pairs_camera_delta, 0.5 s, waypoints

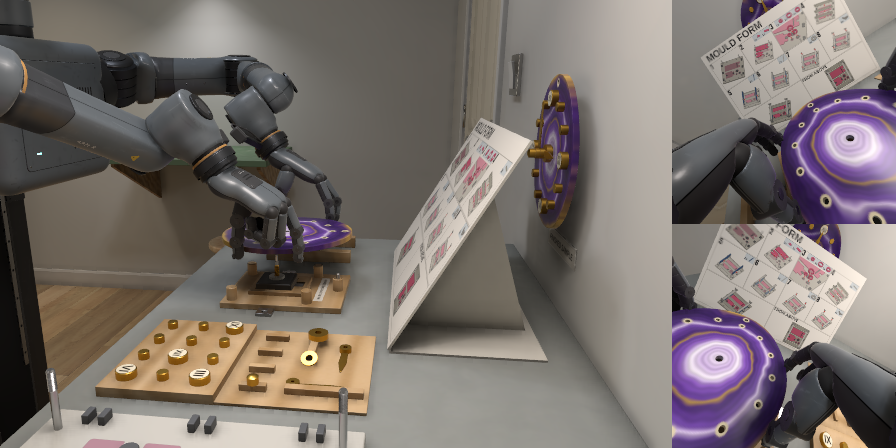R -103 42 821, 2 93 36, 95 9 -28, 51, tips 15 1 124, 28 92 126, 6 44 66, -13 41 58. L -59 -6 1008, -1 99 13, -100 -2 9, 80, tips 13 1 123, 28 -96 124, 6 -94 125, -17 -96 121. Base. Camera 313, 0 -97 -25

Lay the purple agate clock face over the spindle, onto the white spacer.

R: position x=-20 y=+16 z=-43 rotation rx=+0.2 ry=+3.8 rz=+0.6 grip=-15 thumb thumb_x=+2 thumb_y=+3 thumb_z=+1 index index_x=-1 index_y=-4 index_z=+1 middle middle_x=+0 middle_y=+1 middle_z=-2 ring ring_x=+0 ring_y=+1 ring_z=-2 | L: position x=-4 y=+19 z=-56 rotation rx=-0.2 ry=+5.2 rz=+1.3 grip=-1 thumb thumb_x=+4 thumb_y=-1 thumb_z=+1 index index_x=+0 index_y=+1 index_z=+0 middle middle_x=+0 middle_y=+0 middle_z=+0 ring ring_x=+0 ring_y=+0 ring_z=+0 | base forward=+0 left=+0 turn_left=+0.0
